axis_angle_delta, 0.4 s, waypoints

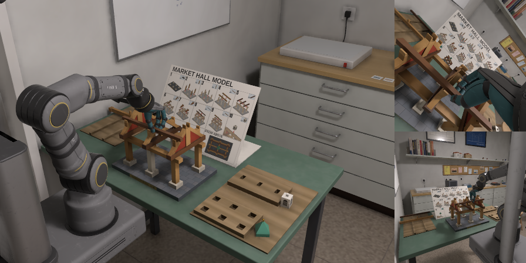R 366 30 200, 2 1 -100, 100 -1 2, 7, tips 13 29 104, 18 49 105, 3 49 105. Base. Camera -443 -777 803, 69 54 -48, 62 -79 0

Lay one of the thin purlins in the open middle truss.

position: 0.0 -0.1 -0.6; rotation: 0.91 0.31 0.28 1.9; gripper: 0.0; thumb: 0.1 1.1 -0.3; index: 0.0 -0.8 -0.3; middle: 0.0 -0.4 -0.2
base: 0.0 0.0 0.0
